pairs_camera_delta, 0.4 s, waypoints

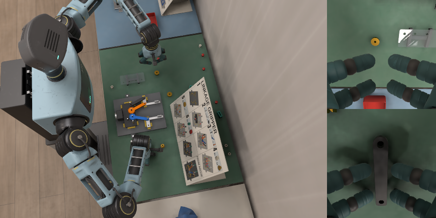R -90 224 1393, 2 37 93, -8 93 -37, 20, tips 19 -18 109, 19 18 109, -19 18 109, -19 -18 109. L -52 -234 1366, 1 35 94, -98 18 -6, 13, tips 19 15 109, 19 -15 109, -19 -15 109, -19 14 109. Base. Camera 1371, -2 -37 -93

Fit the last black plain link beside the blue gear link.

R: position x=+0 y=+0 z=+0 grip=-15 thumb thumb_x=+0 thumb_y=+7 thumb_z=+0 index index_x=+0 index_y=-6 index_z=+0 middle middle_x=+0 middle_y=-6 middle_z=+0 ring ring_x=+0 ring_y=+6 ring_z=+0 | L: position x=+0 y=+0 z=+0 grip=-1 thumb thumb_x=+0 thumb_y=+0 thumb_z=+0 middle middle_x=+0 middle_y=+0 middle_z=+0 ring ring_x=+0 ring_y=+0 ring_z=+0 | base forward=+0 left=+0 turn_left=+0.0
